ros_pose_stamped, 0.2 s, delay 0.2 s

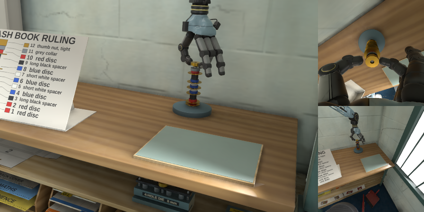R 853 -308 172, 1 0 -100, -25 -97 0, 41, tips 0 -32 157, 30 100 173, 0 32 160, -30 101 173. Base. Camera -73 -927 385, 73 61 -32, 65 -76 5
pose: {position: {x: 0.8534, y: -0.3077, z: 0.1717}, orientation: {x: -0.992, y: 0.127, z: -0.003, w: 0.001}}
gripper: {position: 0.0406}
thumb: {thumb_x: 0.0000, thumb_y: -0.0324, thumb_z: 0.1573}
index: {index_x: 0.0303, index_y: 0.1005, index_z: 0.1732}
middle: {middle_x: 0.0000, middle_y: 0.0315, middle_z: 0.1599}
ring: {ring_x: -0.0303, ring_y: 0.1013, ring_z: 0.1733}
base: {forward: 0.0000, left: 0.0000, turn_left: 0.000}

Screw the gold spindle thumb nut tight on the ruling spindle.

pose: {position: {x: 0.8533, y: -0.3089, z: 0.1715}, orientation: {x: -0.965, y: -0.261, z: -0.002, w: 0.001}}
thumb: {thumb_x: 0.0000, thumb_y: -0.0330, thumb_z: 0.1575}
index: {index_x: 0.0303, index_y: 0.1242, index_z: 0.1579}
middle: {middle_x: 0.0000, middle_y: 0.0317, middle_z: 0.1593}
ring: {ring_x: -0.0303, ring_y: 0.1239, ring_z: 0.1574}
